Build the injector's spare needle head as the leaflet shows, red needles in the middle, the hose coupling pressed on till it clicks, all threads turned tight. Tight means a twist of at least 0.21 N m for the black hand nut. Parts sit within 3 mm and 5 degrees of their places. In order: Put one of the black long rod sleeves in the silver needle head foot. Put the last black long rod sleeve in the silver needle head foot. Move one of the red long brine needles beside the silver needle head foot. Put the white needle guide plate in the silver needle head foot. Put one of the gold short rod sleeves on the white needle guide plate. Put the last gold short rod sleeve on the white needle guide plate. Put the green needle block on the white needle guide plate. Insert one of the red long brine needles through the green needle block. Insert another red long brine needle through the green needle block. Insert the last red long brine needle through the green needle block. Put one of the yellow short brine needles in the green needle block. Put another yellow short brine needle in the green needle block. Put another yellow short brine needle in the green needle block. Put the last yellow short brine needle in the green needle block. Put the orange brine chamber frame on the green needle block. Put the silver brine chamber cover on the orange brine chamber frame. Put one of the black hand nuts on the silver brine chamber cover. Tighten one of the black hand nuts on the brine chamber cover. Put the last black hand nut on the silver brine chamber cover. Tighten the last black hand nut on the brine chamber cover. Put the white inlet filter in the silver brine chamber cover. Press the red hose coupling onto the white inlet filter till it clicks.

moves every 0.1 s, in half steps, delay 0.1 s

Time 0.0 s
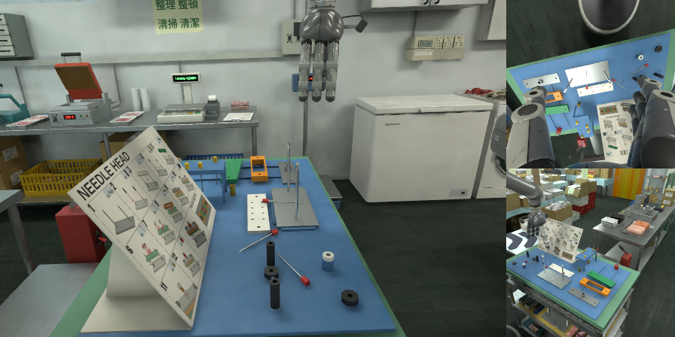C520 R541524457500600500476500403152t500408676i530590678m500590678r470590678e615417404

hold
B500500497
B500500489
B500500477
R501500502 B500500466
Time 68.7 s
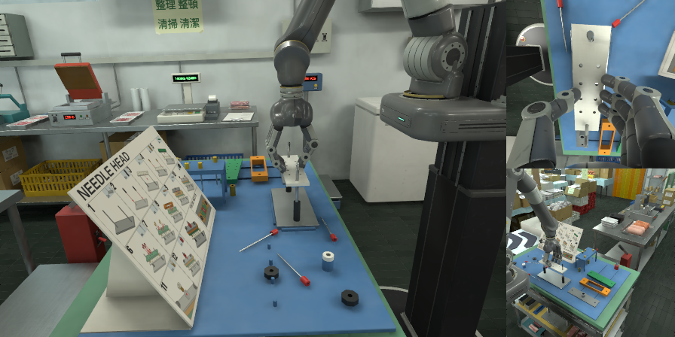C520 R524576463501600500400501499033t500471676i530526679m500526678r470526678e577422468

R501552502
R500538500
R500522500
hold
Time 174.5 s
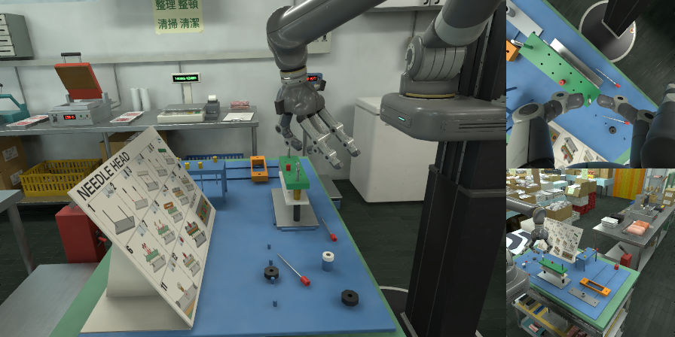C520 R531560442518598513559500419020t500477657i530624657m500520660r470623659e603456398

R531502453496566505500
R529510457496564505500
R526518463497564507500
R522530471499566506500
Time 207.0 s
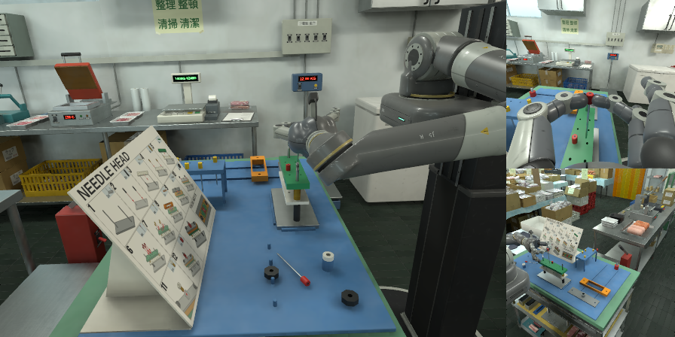C520 R529548459490500599599499510006t500483657i530596676m500512660r470594676e632525382

hold
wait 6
R499502503497500499500
R499504503496500498500
R501506502495500496500
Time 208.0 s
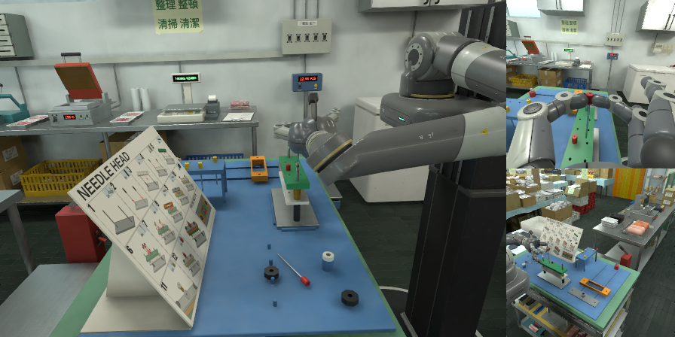C520 R529549459490501600600499510006t500483657i530596676m500512660r470594676e632525382

R501506502
R501502502498500497500
R501500502499500498500
hold
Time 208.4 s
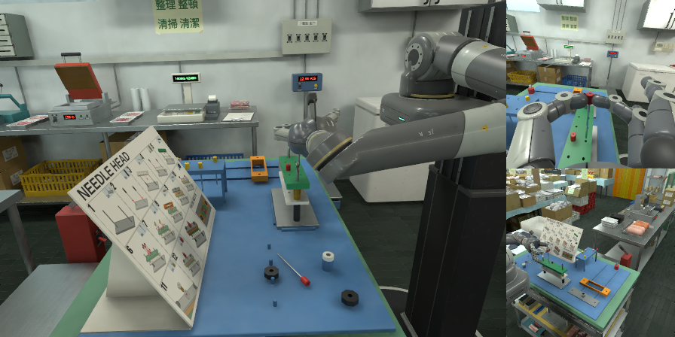C520 R530550459490503599599497510006t500483657i530596676m500512660r470594676e632523382

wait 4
R500502500
hold
R498504501
R498506501
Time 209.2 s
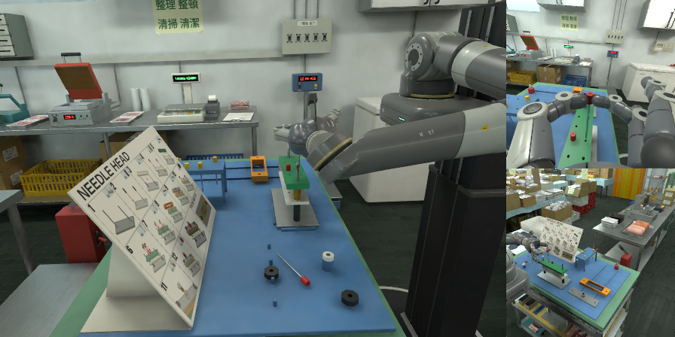C520 R530550459490503599599497510006t500483657i530596676m500512660r470594676e632523382

R500508500
R500508500
R500508500500498500500
R500506500
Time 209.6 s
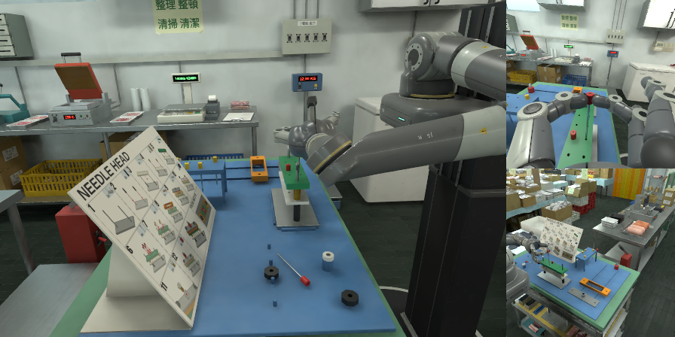C520 R529552459490503599599497510006t500483657i530596676m500512660r470594676e631524382

hold
hold
hold
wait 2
R500508500
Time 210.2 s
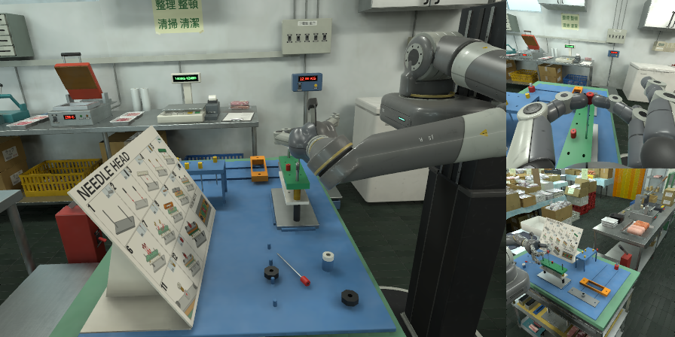C520 R529552459489503599599497511006t500483657i530596676m500512660r470594676e632525382

R500520500
R500538500
R501552502500502500500
R501552502490502499500
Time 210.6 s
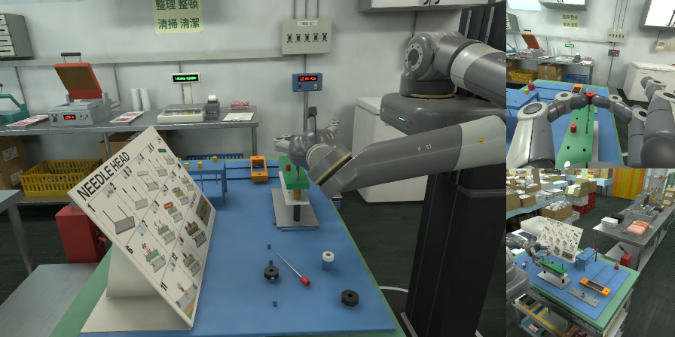C520 R530559459489503599599497511006t500483657i530596676m500512660r470594676e631527383

R500544500477502498500
R501530502461500495500
R500518500450498493500
R500510500444492492500
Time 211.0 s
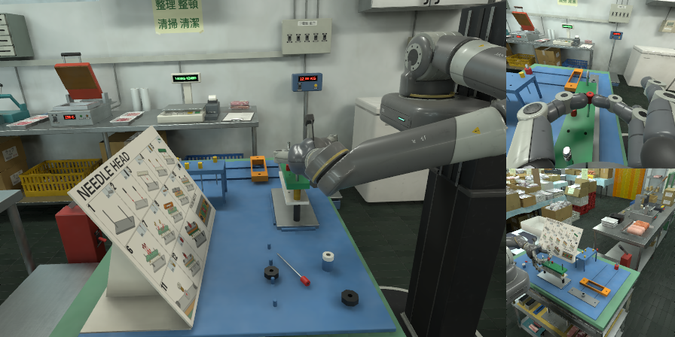C520 R529567459490524597599497511006t500483658i530596676m500512660r470594676e629522382

R501510502443486490500
R503510501445482489500t500504498i500499501m500493496
R503508501449478488500
R503508501452474486500e488368529
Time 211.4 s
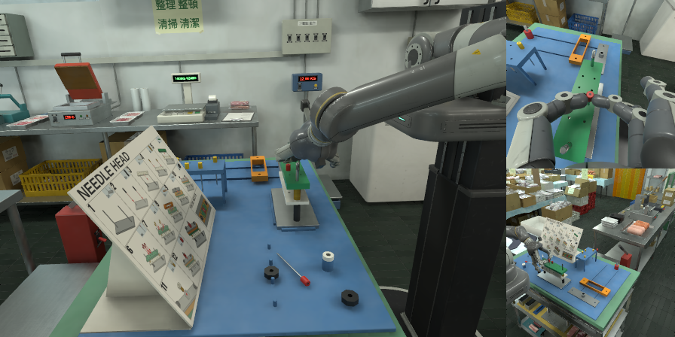C520 R530571459485562577597496523006t500483658i530595676m500512660r470594676e629495382

R503510501454474485500e481384532
R501508502458474485500e465396538
R499506503464474483500e453404541
R501508502467474483500
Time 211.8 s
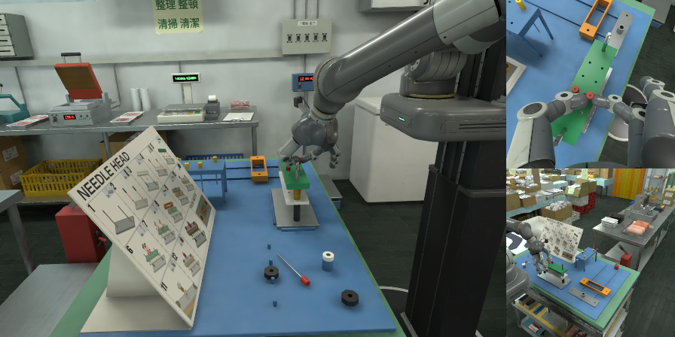C520 R530573459480584550590496542006t500483658i530595677m500512660r470594676e624470389

R502512503467474483500e426396566
R502512503474478486500e431416563
R500512500486488493500e456456539
R501510497e481486515
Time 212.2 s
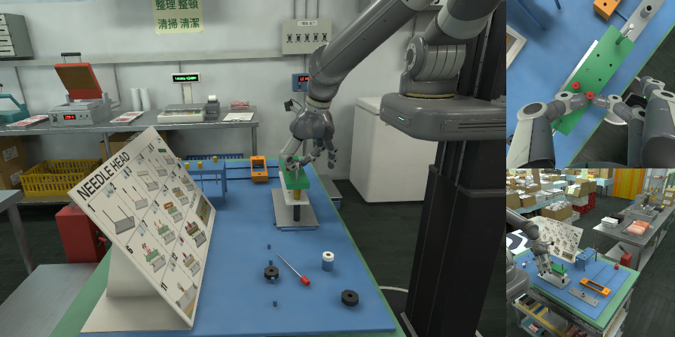C520 R530576459483594528582497558006t500483658i530595677m500512660r470594676e610449401

Rt500503499m500495498
Rt500502499i500504498m500497498r500505498
Ri500509495r500509496
Ri500510494r500511495
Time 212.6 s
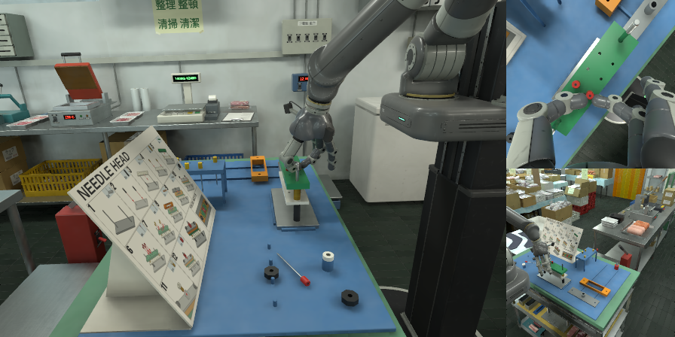C520 R530577458484595527581497558006t500483658i530597676m500512660r470597675e607448403

Rt500501500i500504498m500498499r500504498
Rt500501500i500495503m500499500r500495502
Rt500499500i500493504m500501500r500492504
Rt500497500i500494503m500503500
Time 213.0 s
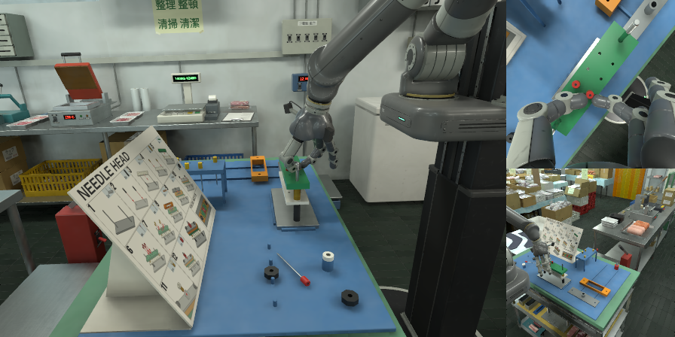C520 R530577458484595527581497558006t500483658i530600674m500512660r470600674e607448403

Rt500495500m500504500
Rt500494500i500504498m500507500r500504498
Rt500496500i500516491m500506500r500516491
Rt500498500i500518489r500521487
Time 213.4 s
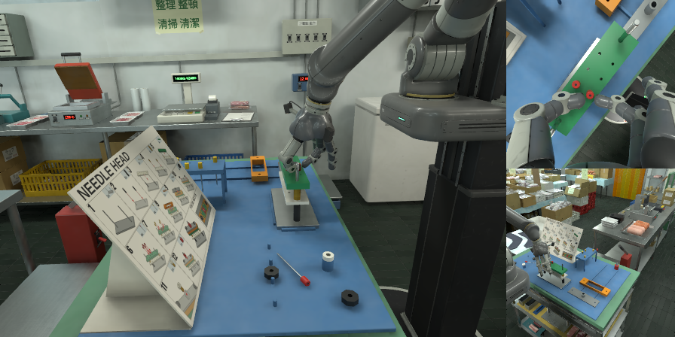C520 R530577458484595527581497558016t500478658i530599675m500518660r470599674e607448403

Ri500516489
Ri500513490r500513490
Ri500510492
Rr500506495
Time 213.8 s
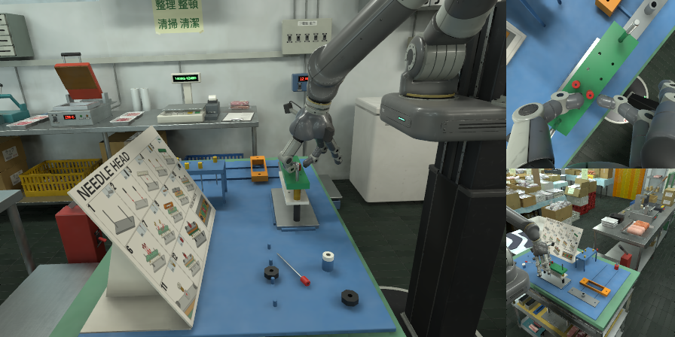C520 R530577458484595527581497558020t500477658i530620661m500520660r470620661e607448403

Ri500503497
hold
R501496502i500501499r500501499
R501490502
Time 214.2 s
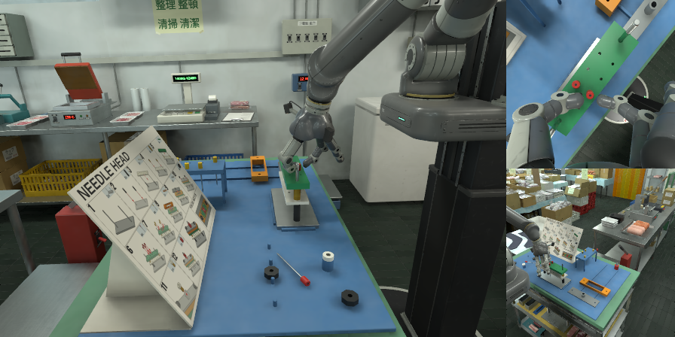C520 R530577458484595527581497558020t500477658i530624657m500520660r470624658e607448403

R500478500499494498500
R501458497499486498500
R499444491499474498500
R499442477498460497500
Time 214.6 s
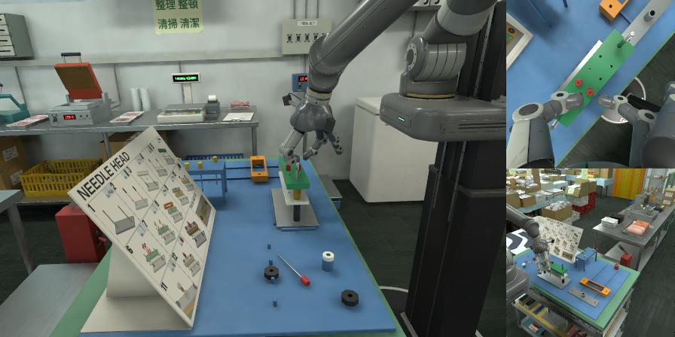C520 R530570458482595525576497564020t500477658i530625657m500520660r470625657e611444406

R498448458498446494500
R494462437498438494500
R492478419498434494500
R490490406500434493500
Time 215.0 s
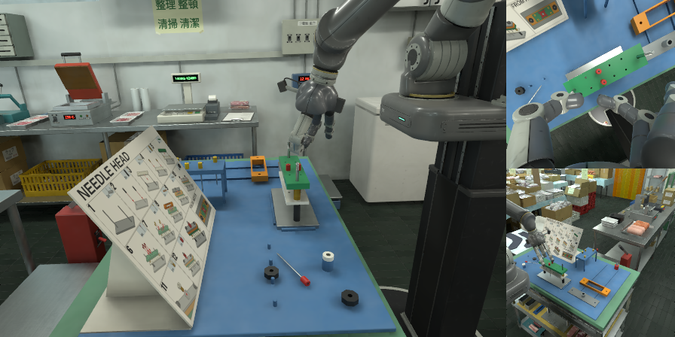C520 R529560447478596515543496590020t500477658i530625657m500520660r470625657e619433416

R490498399500434493500
R490500396498434494500
R490498396498434494500
R490498396500434493500
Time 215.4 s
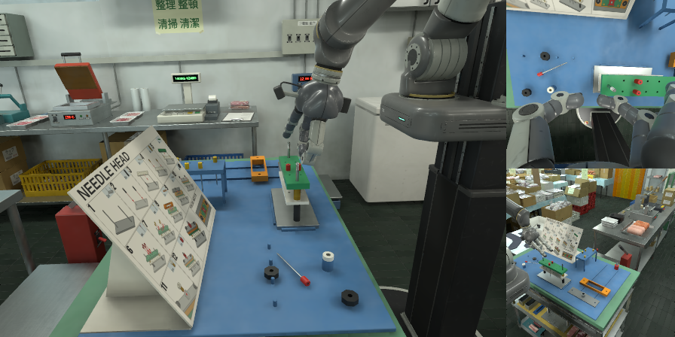C520 R527560424478597504493494600020t500477658i530625657m500520660r470625657e619429422

R490500396502434492500
R490500396503434493500
R490502399501434494500
R489508404501432494500e465518480
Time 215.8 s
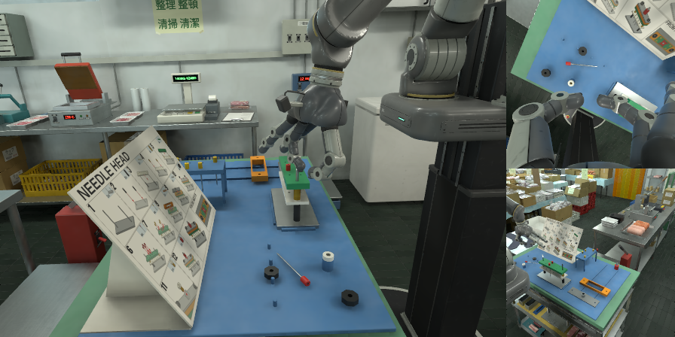C520 R525560401483598497445493583020t500477658i530624657m500520660r470625657e613430422

R490520417504434495500
R494538434505434497500
R495558453505434497500
R496578476503434498500
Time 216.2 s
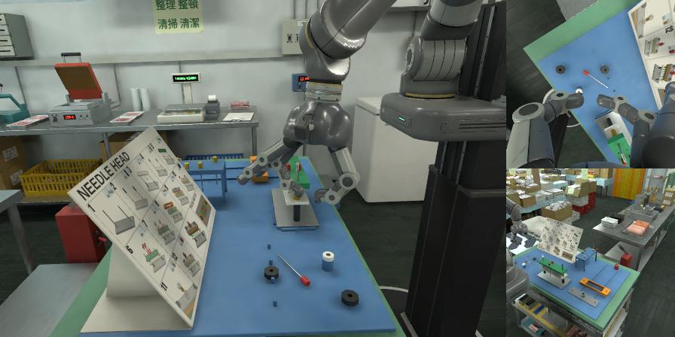C520 R524566384489599494411493545020t500477658i530624657m500520660r470625657e605435416

R496594491503434498500
R499600498504436499500
R499594503506442501500
R501580504504452502500
